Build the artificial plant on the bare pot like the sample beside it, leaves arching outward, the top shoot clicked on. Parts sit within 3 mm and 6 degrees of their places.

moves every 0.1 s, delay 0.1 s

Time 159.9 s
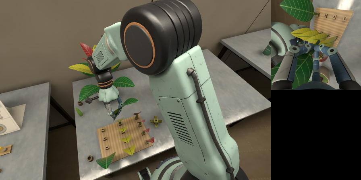C552 R477633321516588456494546589003t500486646i502501643m490507646e511524297 E480553

R541474537498476514500
R546484539498476514500
R550496538498477513500
R552505537499478513500
R553511536500480513500
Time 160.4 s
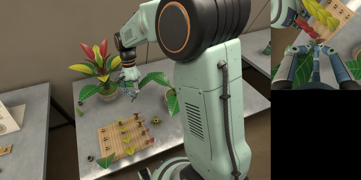C552 R502626341511590459446540574003t500486646i502501643m490507646e524522301 E480553

R553514536500480512500
R553516535500480512500
R553516535500480512500i495498497m509491494
R554516536500480512500
R553515535501481511500
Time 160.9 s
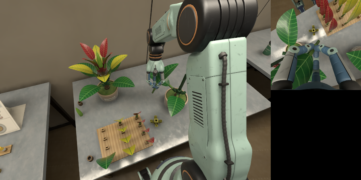C552 R530633360503592460415524548003t500487646i502501643m490507646e536528313 E480553

R553516535502481511500
R553516535502480512500
R552516535502480511500
R552516534502481511500
R552516534502481511500
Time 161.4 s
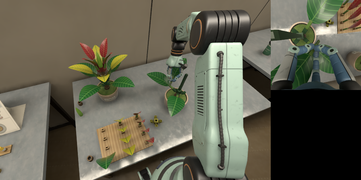C552 R559641379496593463401502515003t500487646i502501643m490507646e551543326 E480553

R548515531503482510500
R539517523503484509500
R527518513502488507500
R512515503502493503500
R502510496t500506497i497499498m508492494
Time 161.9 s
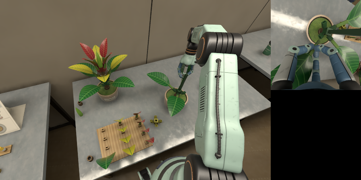C552 R577649388492593464401487490003t500487646i502501643m490507646e562558333 E480553

R498505495t500505498i499500500m506493496
R498502498500500500500
hold
hold
hold
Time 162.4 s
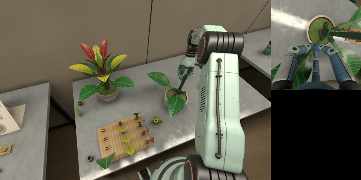C552 R576650387492593465401487489003t500486646i502501644m490507646e562557333 E480553

R500501498497502502500
R501502497494503503500
R501503498495502502500
R499503498
R498503499
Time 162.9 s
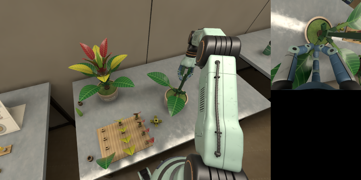C552 R576652386488591459402484493003t500486646i502501644m490507646e563561334 E480553

R499502500
R499502500
R499502500
R499502500
R499502500
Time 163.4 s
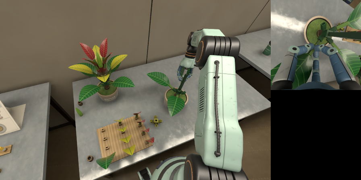C552 R576653386488591459402484493003t500486646i502501644m490507646e563561335 E480553

R499502500
R500502499
R500501499
hold
hold
R499501496501503497500
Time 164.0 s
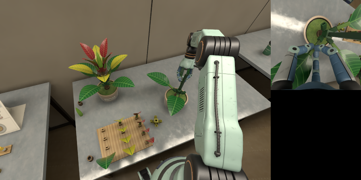C552 R575653386488591459402484493003t500486646i502501644m489507646e563561335 E480553

R498502492503505494500
R498503491504506494500
R498504491503505496500
R498504493503504499500
R499503495
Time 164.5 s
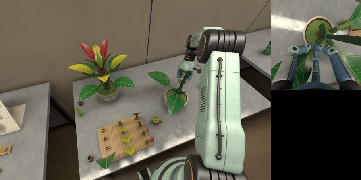C552 R574655382492593465400492501003t500486646i502501644m490506646e561553331 E480553

R500502497501501501500
Rt500505498i500499500m505495497
Rt500502499i500499500m502498499
Rt500499500i501501500m499501500
Rt500497500i503502500m497502500
